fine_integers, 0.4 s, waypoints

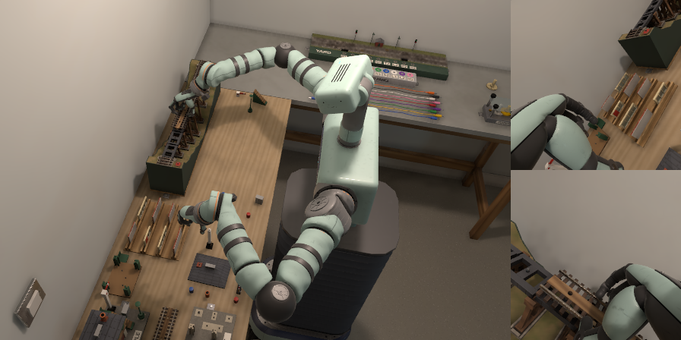R 601 -237 177, 0 27 -96, 100 2 1, 20, tips 15 17 91, 14 60 92, 6 38 53. L 428 261 232, 0 0 -100, -97 26 0, 39, tips 13 -4 104, 13 -74 105, 5 -36 62. Base. Camera 189 982 1394, 6 -64 -76, -98 -18 7
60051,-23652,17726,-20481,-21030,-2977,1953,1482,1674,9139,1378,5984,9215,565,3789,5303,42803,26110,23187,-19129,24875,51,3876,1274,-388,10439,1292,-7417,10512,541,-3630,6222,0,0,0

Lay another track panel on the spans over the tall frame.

59976,-23572,16645,-20486,-21020,-2968,442,1382,3374,8439,1691,4285,8422,565,3779,5357,42834,26132,23169,-19125,24873,46,3877,1274,-347,10437,1295,-7435,10512,542,-3632,6234,3,6,1
